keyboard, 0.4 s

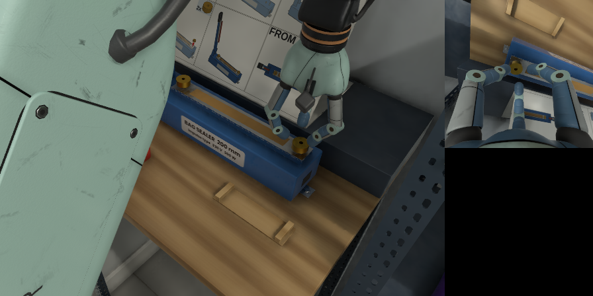R 138 395 453, -1 100 0, -66 0 75, 34, tips 0 -25 147, 22 12 147, -21 13 147. Base. Camera 517, 3 70 72, 100 -4 0

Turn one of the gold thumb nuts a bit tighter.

> d4 s3 q1
